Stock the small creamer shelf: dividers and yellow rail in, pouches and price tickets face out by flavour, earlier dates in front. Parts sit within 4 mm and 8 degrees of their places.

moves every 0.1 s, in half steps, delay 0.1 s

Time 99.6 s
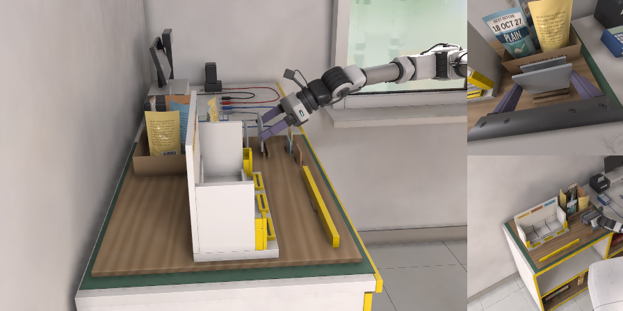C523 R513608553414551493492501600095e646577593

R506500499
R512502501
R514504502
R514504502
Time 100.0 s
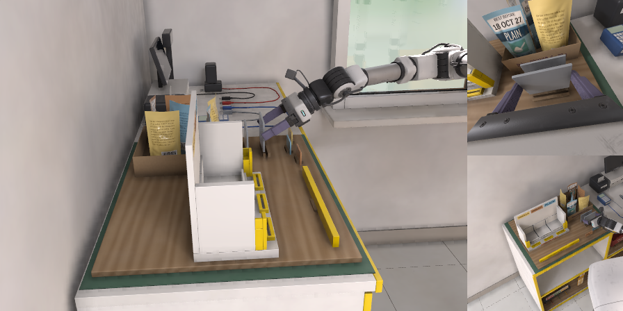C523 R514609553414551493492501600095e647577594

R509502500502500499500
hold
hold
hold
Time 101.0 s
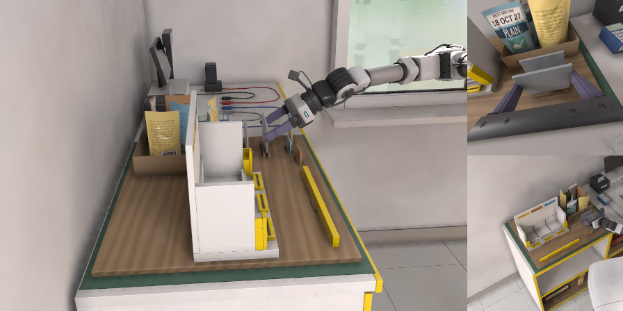C523 R516610554414551493492500600095e649577594

R500504500
R500504500
R502506499
R502510499
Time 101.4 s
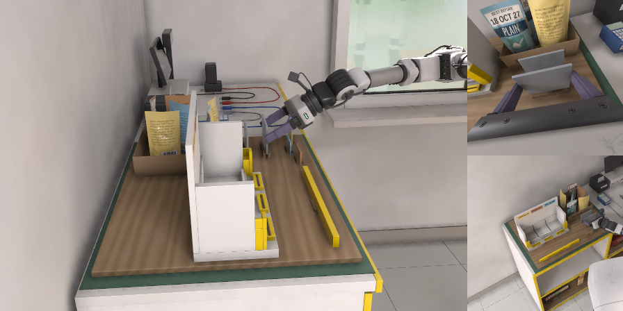C523 R516611554414551494492500600095e649578594

R502510499499500498500
R500510500
R500508500
R502506499
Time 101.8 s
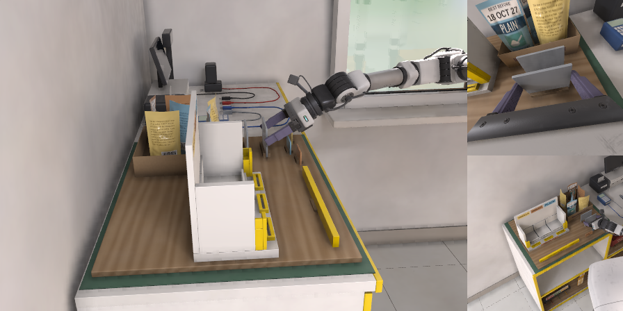C523 R516613554415552494493500600095e649580593

R502504499
hold
R500498500
hold
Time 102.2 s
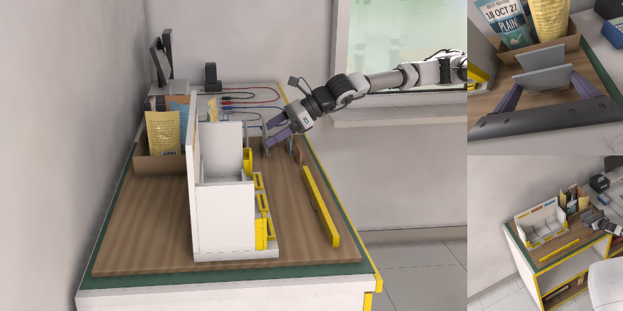C523 R516613554414551494493500600095e649581593

hold
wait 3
R503500501500500500515
hold
hold
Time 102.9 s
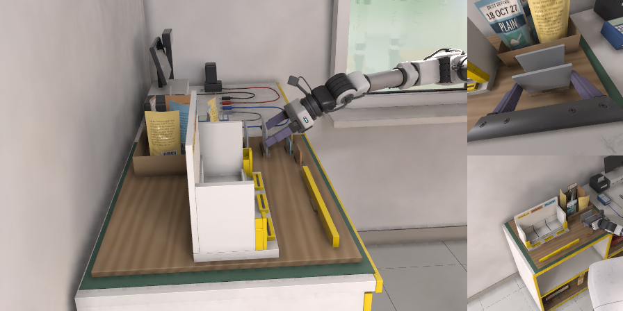C523 R516613554414551494493500600095e649580593

R500498500
R500498500
hold
hold
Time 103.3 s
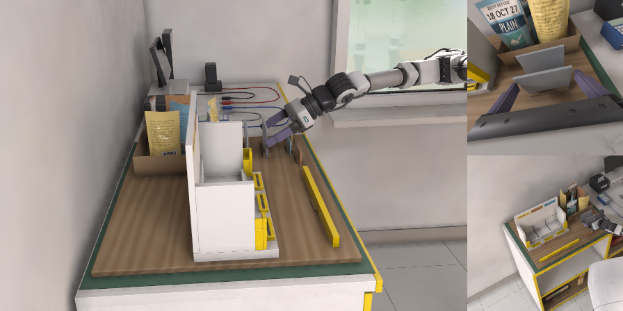C523 R516613554415552494493500600110e649580593

hold
hold
hold
hold
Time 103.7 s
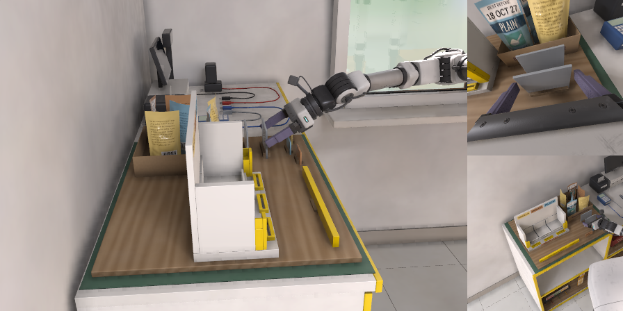C523 R516613554415552494493500600110e649580593

R507476501
R513450500
R518436501500502500500
R516440501499506498483e507462506
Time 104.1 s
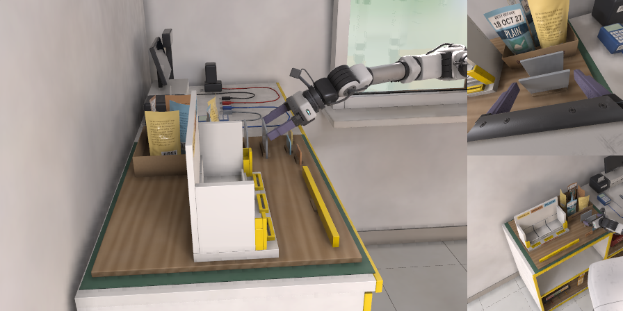C523 R517606554415552494493500600110e650577594

R506462504499522494500e483476501
R497482503499538489467
R492496502499552487500
R492498502499558487460
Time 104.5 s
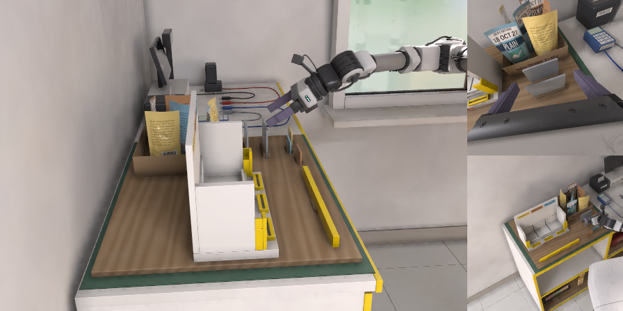C523 R518599554419557513517501599098e643573594

R495500503496560486468
R496500502496560486471
R496502502494560487500e404480465
R497502499492560488488
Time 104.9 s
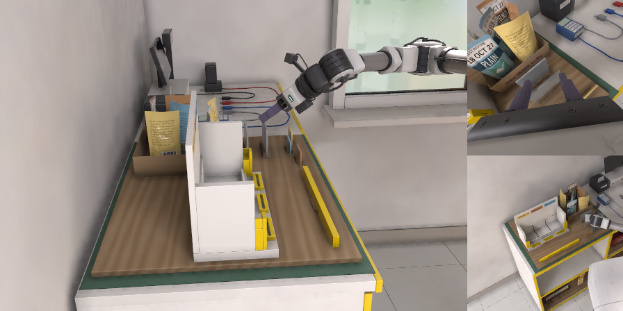C523 R517599555434564539552501585054e629572589

R499502498490560489500e414470458
R498502496490558489488e421444457
R499502498489558490500
R500500496488560492500
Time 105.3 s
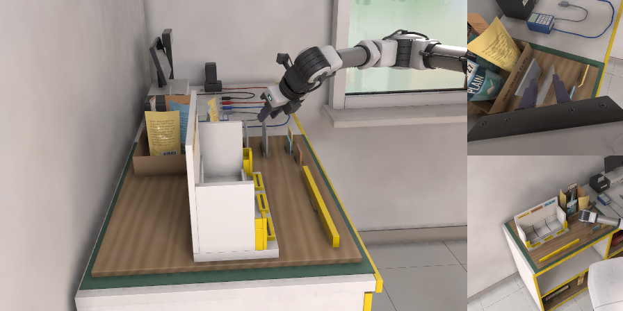C523 R517600554464573558585500552031e607563579

R499504494486560493500
R497502493487556495500
R497504493489546496500
R497504495493534499500e479388470
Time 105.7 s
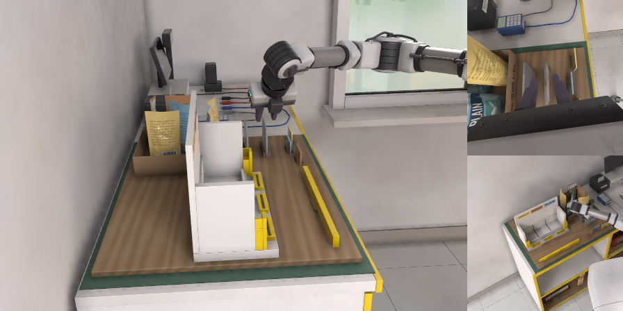C523 R517601553489579560598500518031e598565571

R499502498496518500500e494348478
hold
hold
R498502501
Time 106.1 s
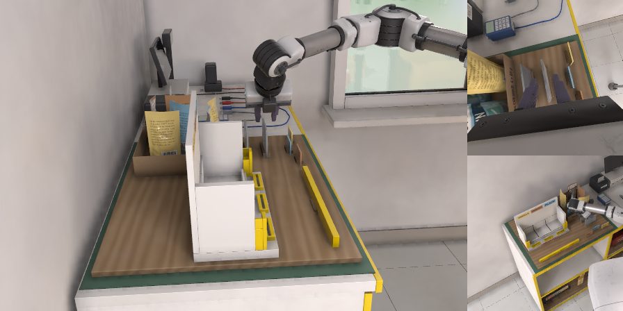C523 R517601552496581559600500507031e595546566

R500500500500500500500
hold
R499508503500500500497e503496501
R498522505e501488497
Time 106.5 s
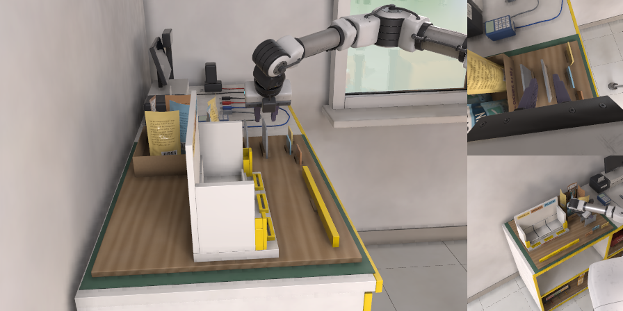C523 R516601552496581559600500506031e595546566

R499532507500500500495e498492496
R498536505e500504500
R499536503
R499534503
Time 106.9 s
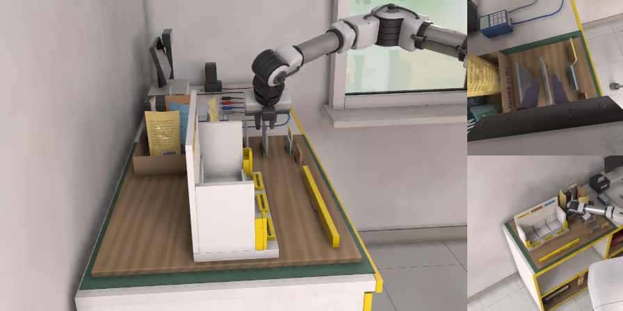C523 R516609554496581559600500506026e595546566

R499524503
R501514502
hold
hold
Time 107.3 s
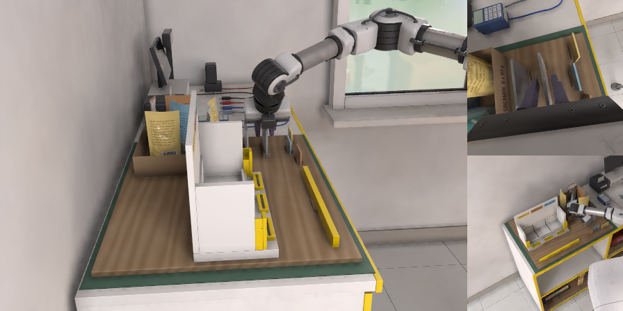C523 R516612554496581558600500507026e595548566

R500498500500500500474
hold
R500500500
hold
hold
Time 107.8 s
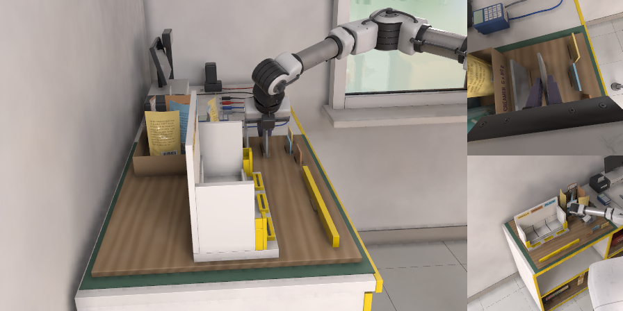C523 R516612554496581558600500507005e595548566

hold
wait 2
R500480500
R501460497500498500500
R507444486500492500500
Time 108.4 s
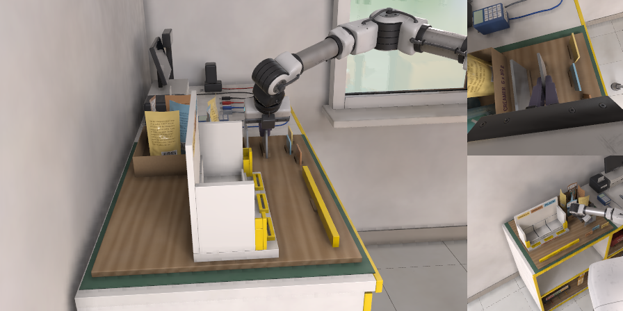C523 R516611554496581558600500507004e595547566

R516440468500482500500
R526448442500470500500
R530460418500462500500
R528472399500456500500
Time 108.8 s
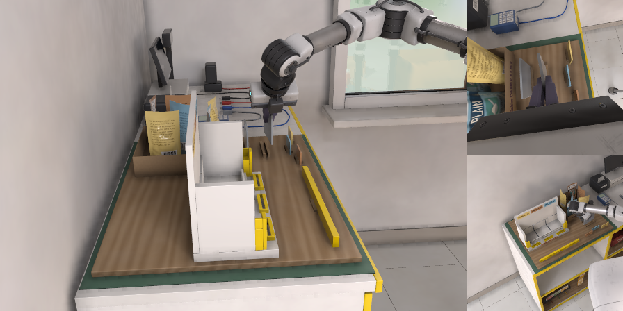C523 R519599548489581558598500519004e598540567

R521478393500454500500
R510482389499450498500
R502484386499450498500
R492488383500448500500
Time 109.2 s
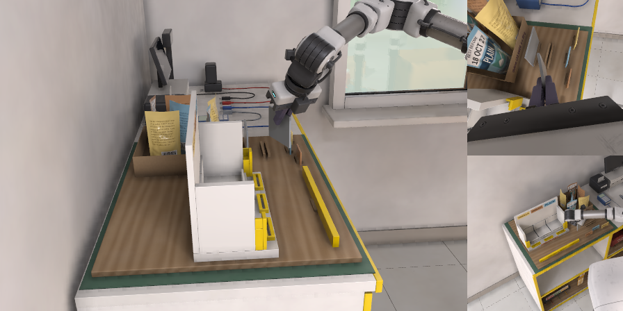C523 R524594526470581551586500550004e599535565

R484490384500448500500
R476492386500446500500
R469492386498446501500
R461494388498448501500
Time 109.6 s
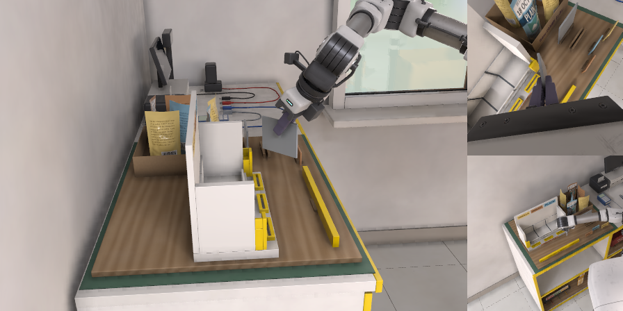C523 R521592499452581534558500582004e592534557

R453494389500448500500
R446498393500450500500
R439498398500452500500
R434500405500454500500
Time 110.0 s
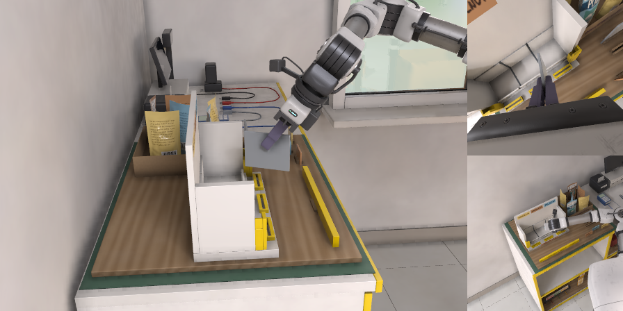C523 R513591478444581517529499596004e586536549

R432500415500458500500
R437504436498466501500
R448504458498476501500
R469504481498488501500
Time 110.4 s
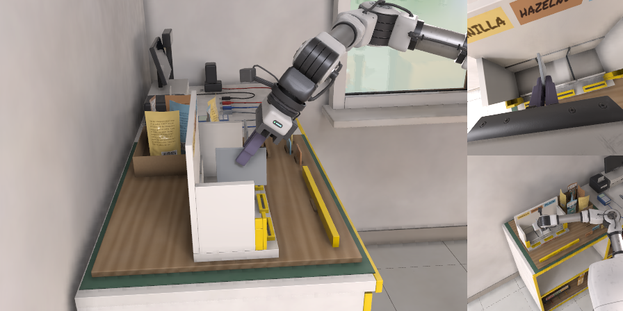C523 R499591460441581500499499600004e579541539

hold
hold
R499500503500500500500
hold
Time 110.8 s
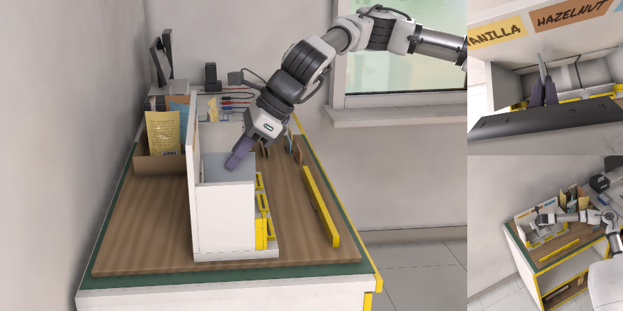C523 R496591458441581496494500600004e578542537

hold
R488506497
R478512495
R480520496
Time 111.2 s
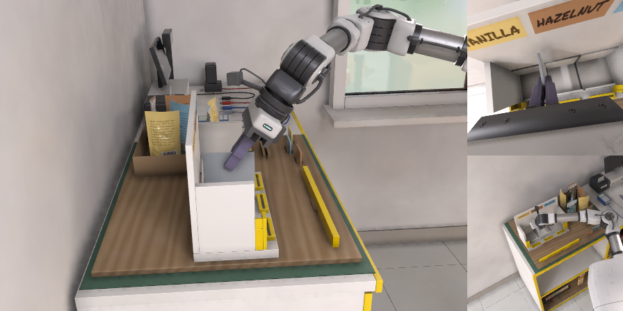C523 R495591458441581496494500600004e578543537

R491526500
R499534498
R500542500
R500548500
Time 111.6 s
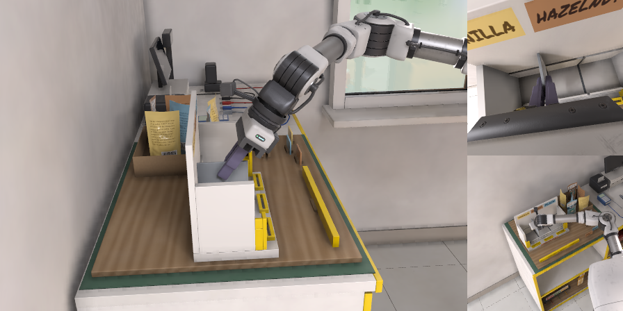C523 R492598457441581497494500600004e577547535

R500544500
R500538500
R501530497
R501516497
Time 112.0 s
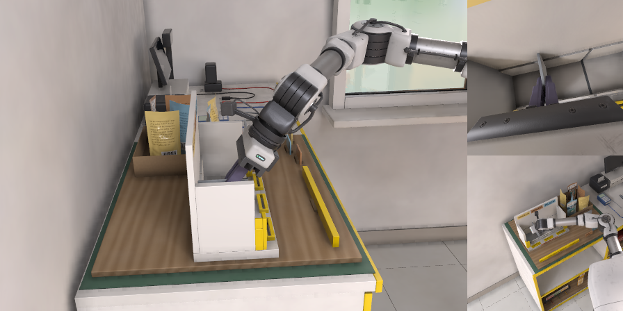C523 R492606458441581496494500600004e576550535

hold
hold
R500502500500500500500
hold
hold
hold
R500500500
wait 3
R500500500500500500522
R500504500
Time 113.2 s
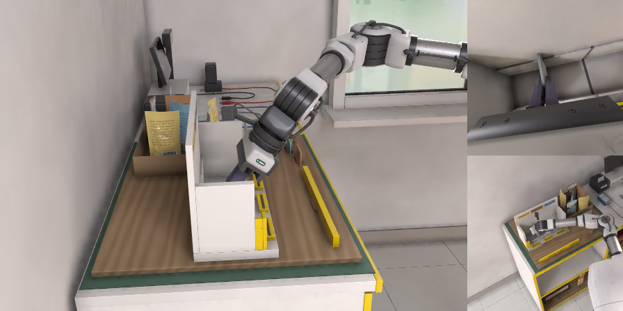C523 R492607458441581497494500600004e576551535

R499506498
hold
hold
hold
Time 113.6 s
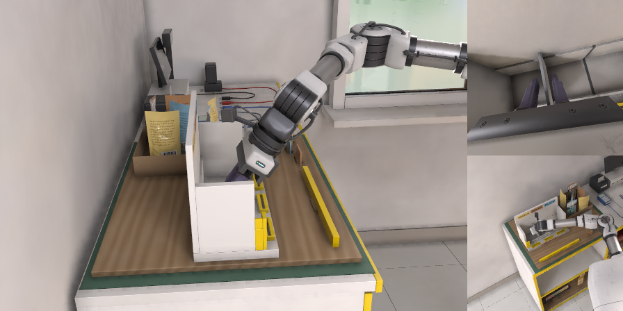C523 R492608457441581497494500600026e576551535

hold
hold
hold
hold
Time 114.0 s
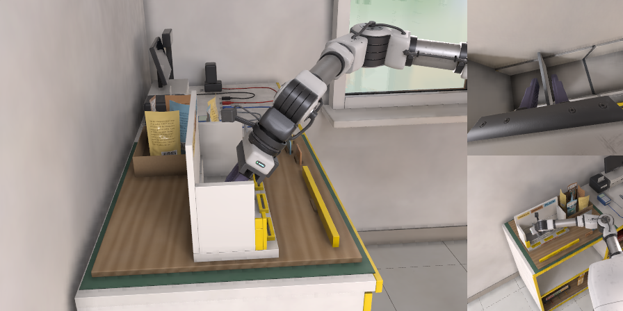C523 R492608457441581497494500600026e576551535

R516478501
R532458503
R541444503500502500500
R541442512499506498500
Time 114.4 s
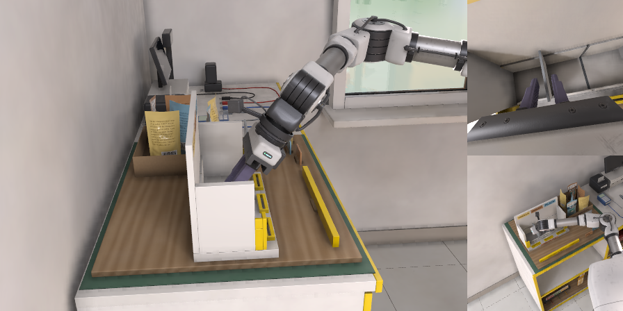C523 R497601458441580497494500600026e578547538

R533442538500518500500
R525442572500532500500
R516448596500542500500
R509454610500548500503
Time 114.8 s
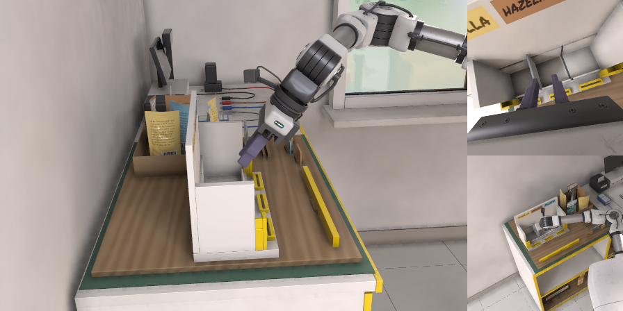C523 R502590468441580506510500599026e581541543

R506462616502550499500
R503466620502552499500
R502472623500556500500
R502478623500556500500
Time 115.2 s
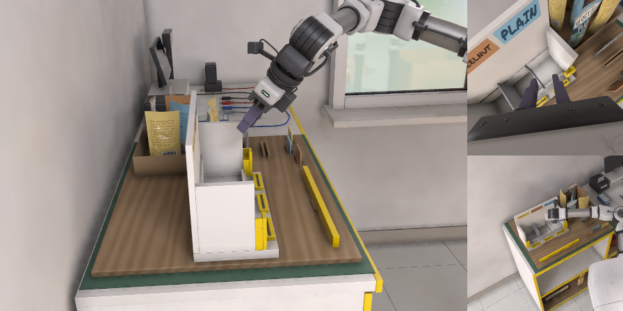C523 R503582492447581527545500589029e587535550

R501486621500556500500
R501492621502556499500
R501500621503556501500
R503510620501556502500
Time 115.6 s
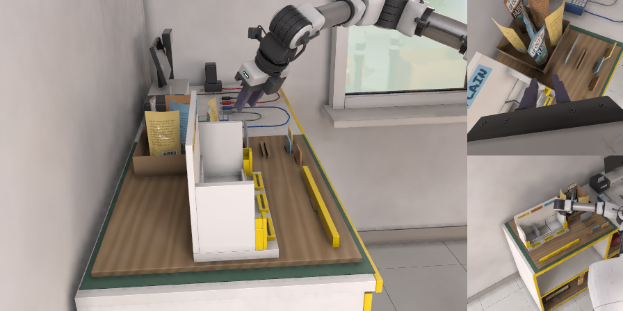C523 R503580518462581545577500564029e590532554

R503528616500554500500
R501544607500552500500
R502564594502548499500
R502576576503544501500
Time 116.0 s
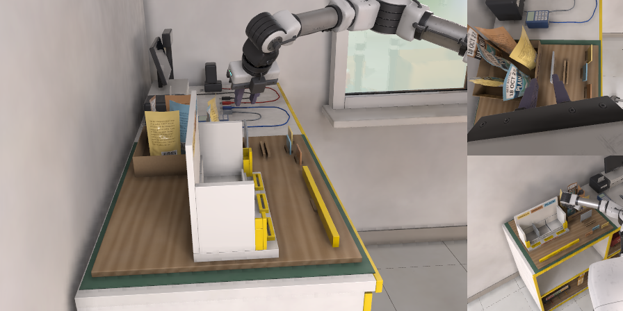C523 R503587541482581556595500530029e591536557

R502574552503536501500
R502560532501524502500
R501534513500512500500
R502512504
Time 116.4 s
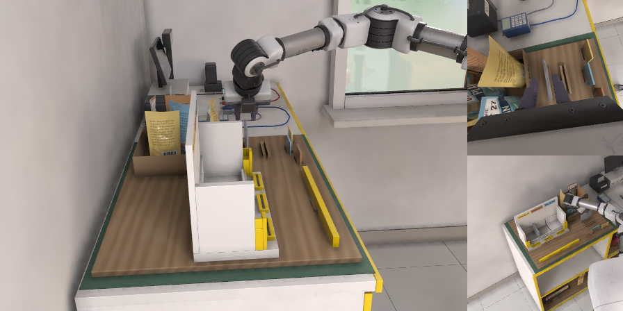C523 R504601551495580559600500508029e588544556

hold
hold
R500512504
R500528509500500500497
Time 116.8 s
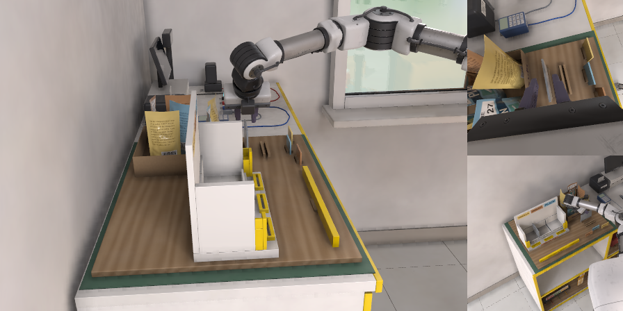C523 R504601551496580560600500507029e588545556

R500536509
R498536505
R500534504
R501532502
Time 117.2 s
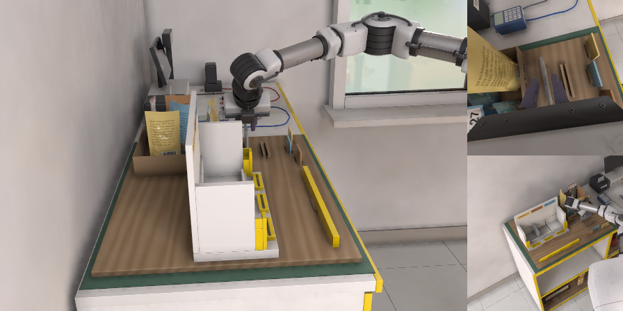C523 R504609553496580560600500507026e587550557

R501520502
hold
R500498500500500500497
R500498500500500500474
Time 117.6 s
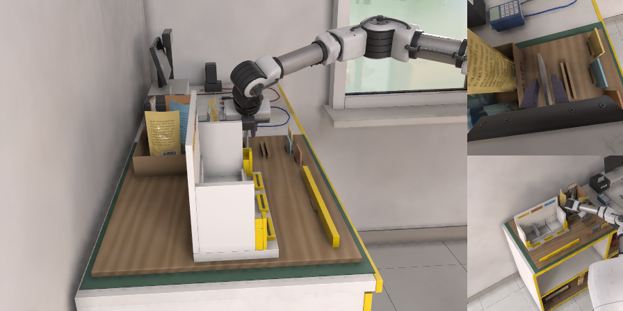C523 R504612553496580560600500507026e587551557

R500500500
hold
hold
hold
hold
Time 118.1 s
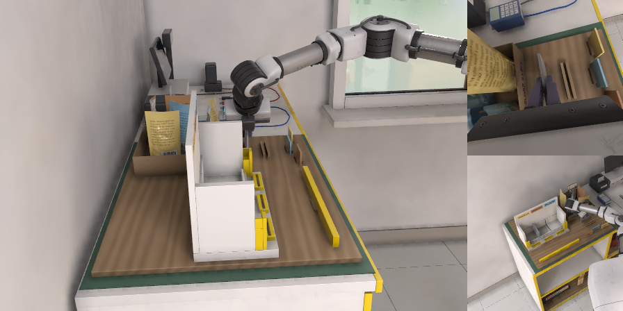C523 R504612553496580560600500507005e587551557

hold
hold
R500480500
R502458499500498500500
R514444491500490500500
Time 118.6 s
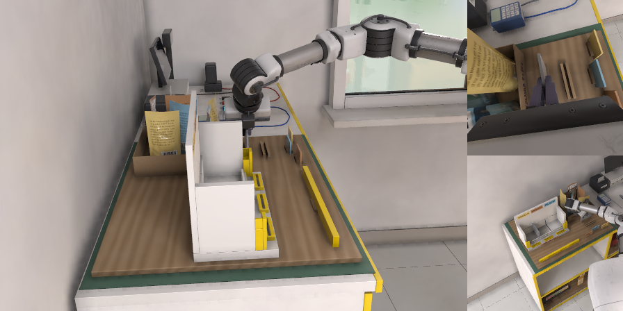C523 R504609553496580560600500507004e587550557

R533442480500480500500
R551442463500466500500
R566446447500456500500
R567452431499450498500
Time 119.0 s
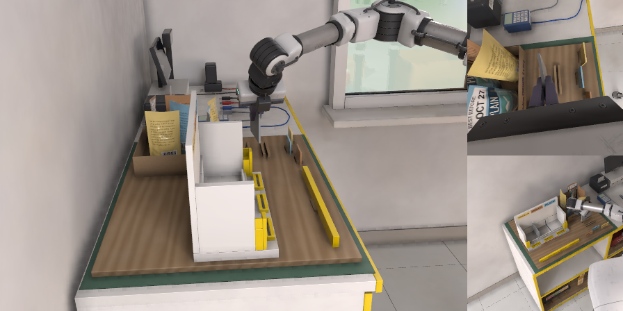C523 R513596546482580557596501529004e597539566

R562458420499446498500
R550464408499444498500
R536468397499442498500
R514476388499440498500
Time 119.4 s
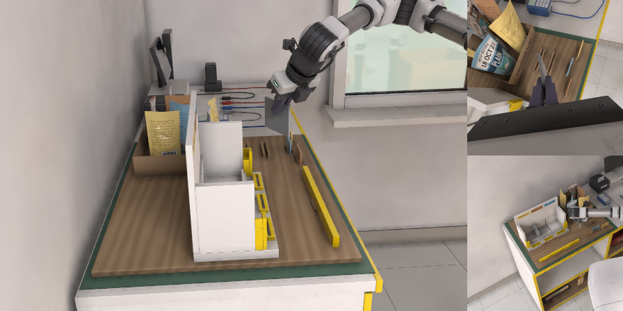C523 R524589531464580548580500560004e605533570

R490486383499440498500
R465494386500440500500
R447502390500440500500
R431508400498442501500
